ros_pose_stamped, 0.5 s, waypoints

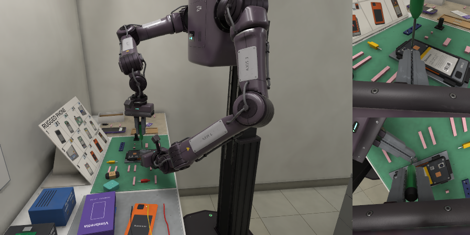R 367 -26 182, 0 0 -100, 86 -51 0, 14. L 363 -21 84, 31 -93 -21, -95 -31 0, 1. Base. Camera 504 862 562, -30 -89 -34, -95 32 0
right_pose: {position: {x: 0.3674, y: -0.0261, z: 0.1823}, orientation: {x: 0.870, y: 0.493, z: 0.002, w: 0.001}}
right_gripper: {position: 0.0138}
left_pose: {position: {x: 0.3629, y: -0.0211, z: 0.0838}, orientation: {x: 0.630, y: -0.454, z: 0.510, w: 0.370}}
left_gripper: {position: 0.0009}
base: {forward: 0.0000, left: 0.0000, turn_left: 0.000}

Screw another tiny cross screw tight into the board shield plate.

right_pose: {position: {x: 0.3678, y: -0.0260, z: 0.1786}, orientation: {x: 0.870, y: 0.493, z: 0.002, w: 0.000}}
right_gripper: {position: 0.0000}
left_pose: {position: {x: 0.3629, y: -0.0212, z: 0.0837}, orientation: {x: 0.629, y: -0.454, z: 0.511, w: 0.371}}
left_gripper: {position: 0.0041}
